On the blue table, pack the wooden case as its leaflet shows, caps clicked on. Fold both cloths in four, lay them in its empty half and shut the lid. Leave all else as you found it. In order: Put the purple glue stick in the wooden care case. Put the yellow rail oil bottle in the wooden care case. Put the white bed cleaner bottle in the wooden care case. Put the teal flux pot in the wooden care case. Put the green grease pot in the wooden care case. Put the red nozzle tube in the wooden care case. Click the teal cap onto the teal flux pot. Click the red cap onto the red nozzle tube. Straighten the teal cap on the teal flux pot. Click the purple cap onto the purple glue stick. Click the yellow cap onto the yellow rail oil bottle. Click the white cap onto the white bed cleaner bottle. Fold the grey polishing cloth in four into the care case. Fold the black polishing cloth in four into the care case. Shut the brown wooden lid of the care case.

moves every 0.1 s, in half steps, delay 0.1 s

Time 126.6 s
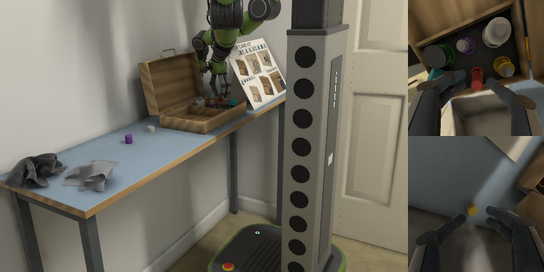C519 R485598689487597480503480402035t500473645i512526646m488526647e556507634 L510592639504600494448507585036t500527645i512474646m488474647e514508545

L518448481503504500500
L530462467504508502500
L542478453505512504500
L549488445506514505500
L549496445506514505500
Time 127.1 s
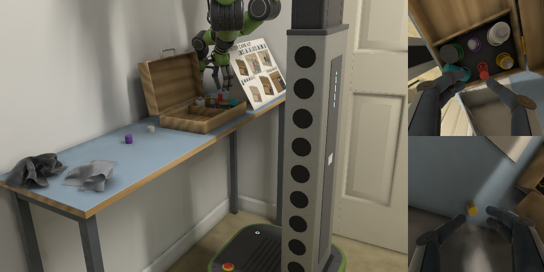C519 R485598689487597480503480402035t500473645i512526646m488526647e556507634 L514583636503600496450505587036t500527645i512474646m488474647e514509538

L547498449505512504500
L538500458505510504500
L528500468504508502500
L520500480
hold
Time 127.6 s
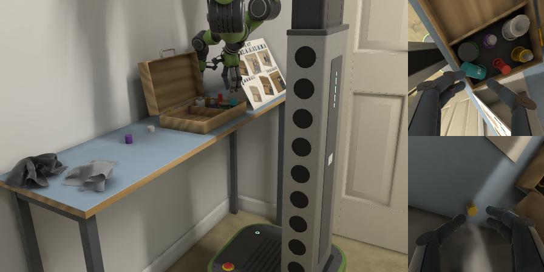C519 R485598689487597480503480402035t500473645i512526646m488526647e556507634 L522583627500600500457500590036t500527645i512474646m488474647e514510528

hold
hold
hold
L502500496502494499500t500502500i500498500m500498500
L502502496506486498500
L501504494509474496500
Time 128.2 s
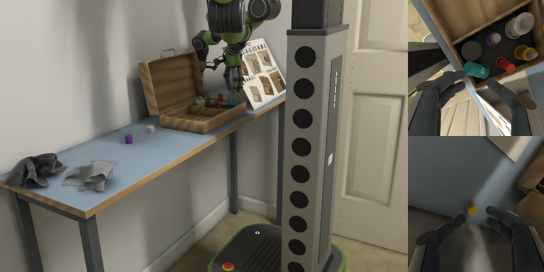C519 R485598689487597480503480402035t500473645i512526646m488526647e556507634 L523583626500600500457500590037t500528645i512473646m488473647e513510527

L501508494514466495500
L501510492515460493500
L501510492515458493500
L501510492515458493500
L502510493517458492500
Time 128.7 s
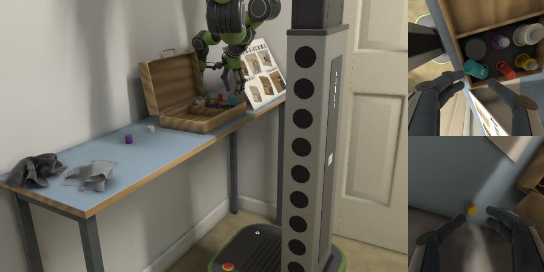C519 R485598689487597480503480402035t500473645i512526646m488526647e556507634 L523585625503600509437495578039t500529645i512472646m488472647e513509525

L501510492517458492500
L502510493517458492500
L501510492515456493500
L501510492515456493500
L501510492515456493500
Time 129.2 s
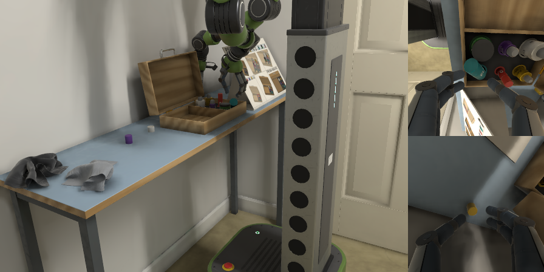C519 R485598689487597480503480402035t500473645i512526646m488526647e556507634 L523587624504598521418491556039t500529645i512472646m488472647e512509523

L502510493517458492500
L502510493517458492500
L502510493517458492500
L502510493515460493500
L502508493514464495500
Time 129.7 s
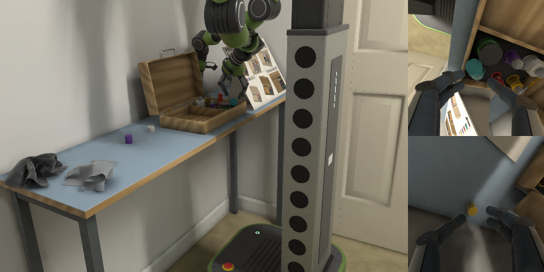C519 R485598689487597480503480402035t500473645i512526646m488526647e556507634 L523589623501595532405491530039t500529645i512472646m488472647e512509523

L502508493509472496500
L502506496508478497500
hold
L503504498
hold
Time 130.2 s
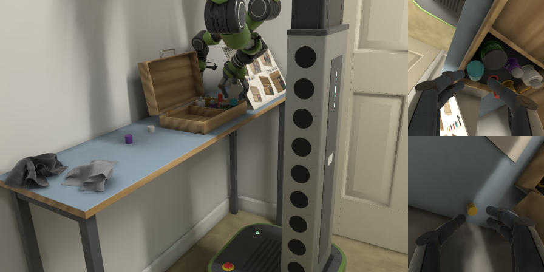C519 R485598689487597480503480402035t500473645i512526646m488526647e556507634 L524590623498593537401492514039t500529645i512472646m488472647e512509524

L502502499
hold
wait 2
L500506497t500498500i500501500m500502500
L500512497t500494499i500504499m500505499
L500518497t500498500i500502500m500502500
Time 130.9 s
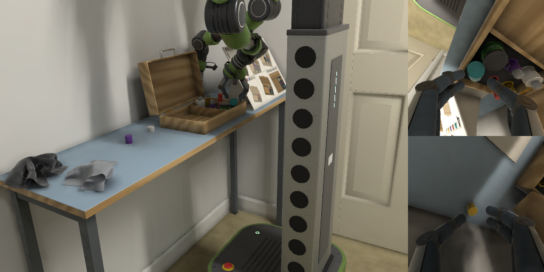C519 R485598689487597480503480402035t500473645i512526646m488526647e556507634 L524591623498593537401492513038t500528645i512472646m488473647e512509525

L500520497t500501500i500500501m500499500
L500520497i500499501
L502518499
L502516499
L502510499
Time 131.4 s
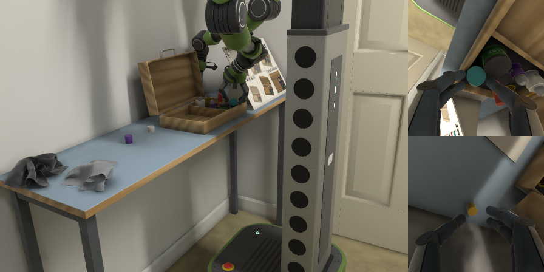C519 R485598689487597480503480402035t500473645i512526646m488526647e556507634 L524595623498593537401492513037t500528645i512473647m488473647e513510526

L500506497
hold
hold
Lt500497501m500504500
Lt500496501m500505500
Lt500496500m500505500
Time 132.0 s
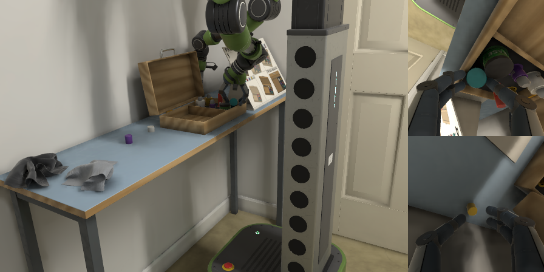C519 R485598689487597480503480402035t500473645i512526646m488526647e556507634 L524596623498593537401492513035t500526646i512473647m488475647e513510527

Lt500494500m500505500
Lt500494500m500505500
Lt500495500m500505500
Lt500500499m500505500
L502502499t500495498i500504499m500503499
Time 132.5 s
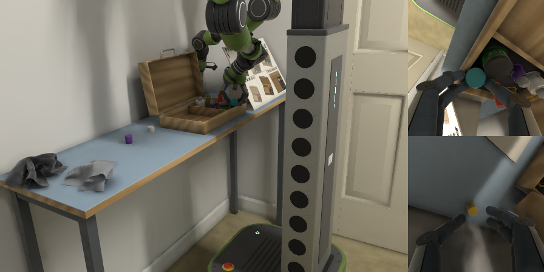C519 R485598689487597480503480402035t500473645i512526646m488526647e556507634 L524596622498593537401492513028t500521646i512472647m488481647e513510527

Lt500493497i500506498m500504498
Li500505499
Lt500493498
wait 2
L500496497497500500500
L499492496496500501500
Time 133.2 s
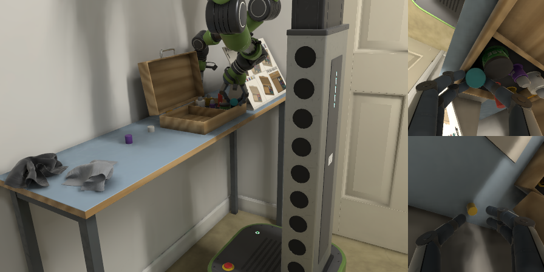C519 R485598689487597480503480402035t500473645i512526646m488526647e556507634 L524596623498593537401492513026t500521645i512473646m488481646e513510527

L498488494493498500500
L497484492491500502500
L495482494488502501500i500505499m500506498
L495480496486506501500
L492480496484508502500t500493498i500506499m500507498
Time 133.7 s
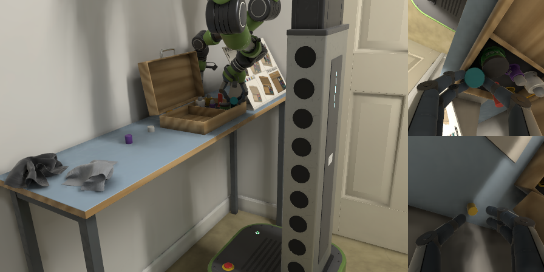C519 R485598689487597480503480402035t500473645i512526646m488526647e556507634 L523594622498594533401493514025t500519645i512474646m488481646e513510527

L493480498481510502500
L494482502480516503500t500491497i500507498m500508497
L494486505480522503500
L493490508479526506500t500489497i500507498m500509497
L493492510479530506500
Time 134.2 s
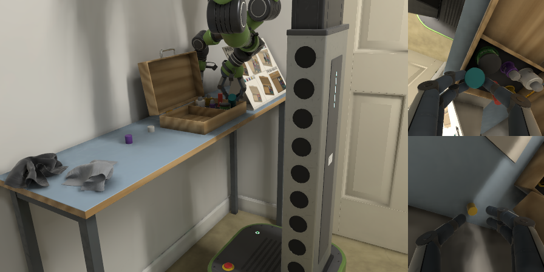C519 R485598689487597480503480402035t500473645i512526646m488526647e556507634 L522591622498598521403494522023t500519645i512475646m488481646e514510528

L494494512479530506500t500488496i500508498m500510497
L494494512480532507500t500487495i500509497m500512496
L496494511480530507500
L499496511480532507500t500486494i500511497m500513495
L500494513482534509500
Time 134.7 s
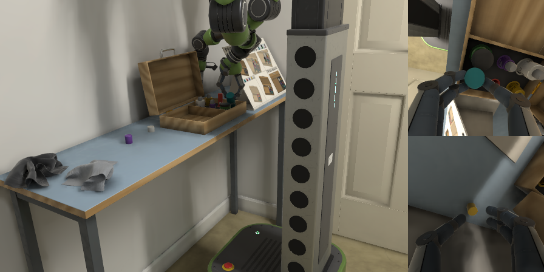C519 R485598689487597480503480402035t500473645i512526646m488526647e556507634 L520590624497600508409494542023t500518645i512476646m488481646e515509533

L500496513482536509500t500485494i500512497m500514495
L499496511483538511500
L500496513483538511500
L501496512483540513500
L504498512484540515500
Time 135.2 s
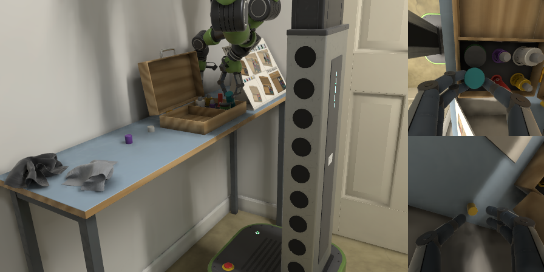C519 R485598689487597480503480402035t500473645i512526646m488526647e556507634 L520589626492600497422496563022t500518645i512476646m488481646e516509537

L504498512484540515500
L506498511487538515500
L506500508488536514500
L506500508490536513500
L505500506491534512500
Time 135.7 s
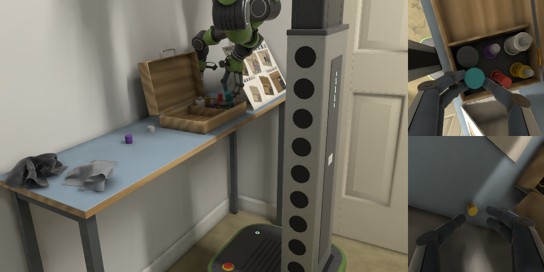C519 R485598689487597480503480402035t500473645i512526646m488526647e556507634 L520589628480597490441496581022t500518645i512476646m488481646e518508541

L506500505491534512500
L508500504493532513500
L508500504494532512500
L508500501494532512500
L507500502494532512500
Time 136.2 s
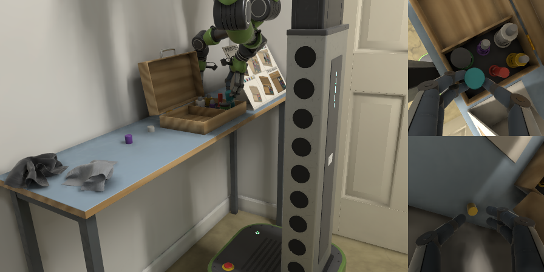C519 R485598689487597480503480402035t500473645i512526646m488526647e556507634 L521589630470595490461497592022t500518645i512476646m488481646e519508542

L506500501496524511500
hold
L502498499500506503500
hold
hold
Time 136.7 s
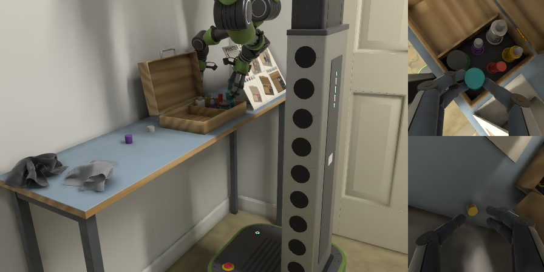C519 R485598689487597480503480402035t500473645i512526646m488526647e556507634 L522589631463592492475498597022t500518645i512476646m488481646e519508542

hold
hold
hold
L502500496
hold
hold
L499498496
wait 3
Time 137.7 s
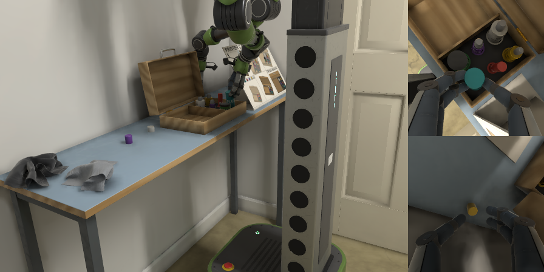C519 R485598689487597480503480402035t500473645i512526646m488526647e556507634 L522589630463593492475498597022t500518645i512476646m488481646e519508541

L504500499
L507502502
L506506501
L503506500
L500506497500500503500
L500506497
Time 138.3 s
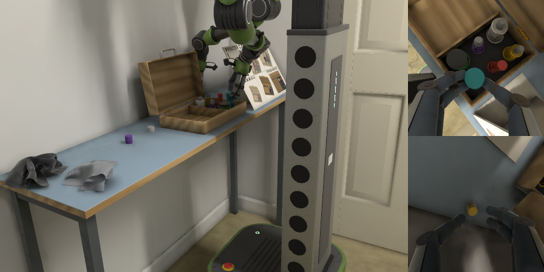C519 R485598689487597480503480402035t500473645i512526646m488526647e556507634 L522590631463593492475498597022t500518645i512476646m488481646e519508542

L503506498499500506500t500486495m500515495
L503508498498500507500
L503510498498500507500
L503514498498500507500
L502516496496500505500
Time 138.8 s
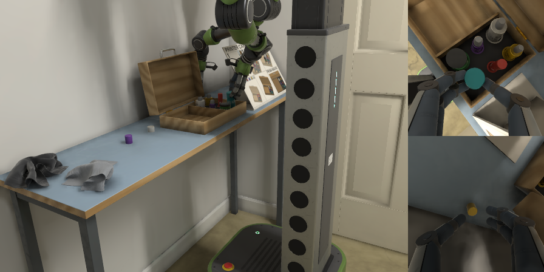C519 R485598689487597480503480402035t500473645i512526646m488526647e556507634 L523591631460591491475498597022t500518645i512476646m488482646e520508544

L501516494496500505500
L498516494498500504500
hold
L498512494
L498512494
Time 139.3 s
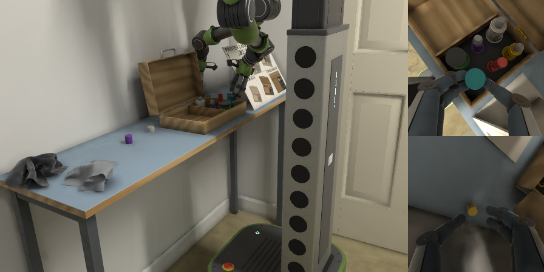C519 R485598689487597480503480402035t500473645i512526646m488526647e556507634 L523591631457590490475499597022t500518645i512477645m488482646e521507547

hold
hold
hold
L494508492502500496500
L490502490504500492500
L487500490505500486500
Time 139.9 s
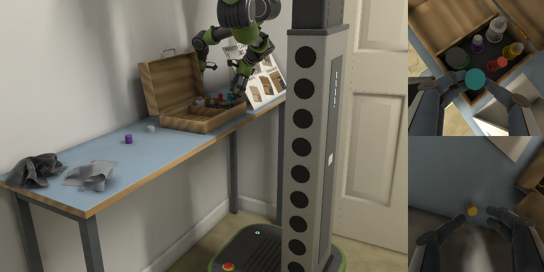C519 R485598689487597480503480402035t500473645i512526646m488526647e556507634 L524592631457590490475499597022t500518645i512477645m488482646e522507547

L486498488505500484500
L484500489507500480500
L484502489507500480500
L484504489508500484500
L487504490
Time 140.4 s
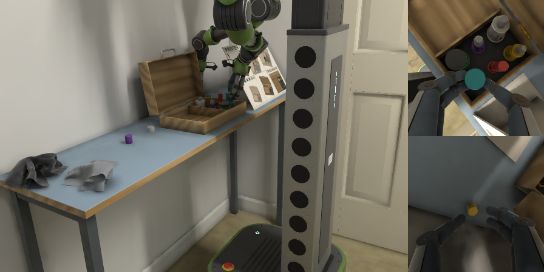C519 R485598689487597480503480402035t500473645i512526646m488526647e556507634 L521591630467594493475498597022t500518645i512477645m488482646e518509541

L488506491502500496500i500510498m500516494
L492506493
L496508495500500503500
L499510496498500507500
L505512496497500510500
